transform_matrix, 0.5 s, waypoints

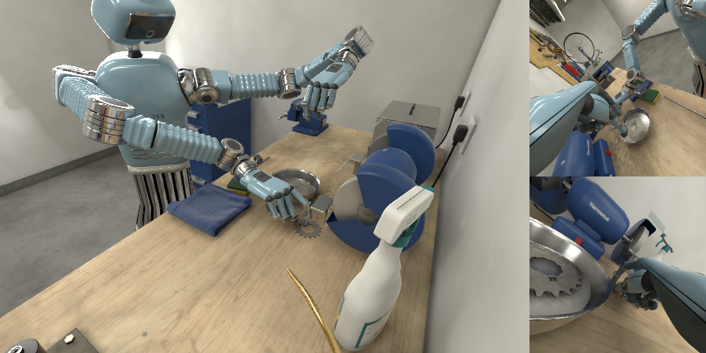R 502 381 6, 26 20 -94, 77 54 33, 0, tips 22 103 116, 33 123 129, 7 67 82, -9 63 72, -21 60 62. L 288 504 211, 0 0 -100, -56 83 0, 12, tips 17 -63 127, 16 -114 128, 7 -70 82, -10 -63 72, -21 -61 62. Camera 981 200 447, -83 19 -52, 21 98 3
right matrix: -0.579 0.772 0.262 0.502 0.815 0.545 0.197 0.381 0.009 0.327 -0.945 0.006; gripper: 0.000; thumb: 0.022 0.103 0.116; index: 0.033 0.123 0.129; middle: 0.007 0.067 0.082; ring: -0.009 0.063 0.072; little: -0.021 0.060 0.062
left matrix: -0.829 -0.559 0.004 0.288 -0.559 0.829 0.001 0.504 -0.004 -0.001 -1.000 0.211; gripper: 0.012; thumb: 0.017 -0.063 0.127; index: 0.016 -0.114 0.128; middle: 0.007 -0.070 0.082; ring: -0.010 -0.063 0.072; little: -0.021 -0.061 0.062

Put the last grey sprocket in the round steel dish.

right matrix: -0.585 0.772 0.248 0.497 0.811 0.556 0.182 0.380 0.002 0.308 -0.951 -0.001; thumb: 0.021 0.097 0.119; index: 0.031 0.114 0.130; ring: -0.009 0.062 0.071; little: -0.020 0.060 0.062
left matrix: -0.829 -0.559 0.004 0.288 -0.559 0.829 0.001 0.505 -0.004 -0.001 -1.000 0.211; gripper: 0.010; thumb: 0.016 -0.065 0.127; middle: 0.007 -0.069 0.082; little: -0.020 -0.061 0.062
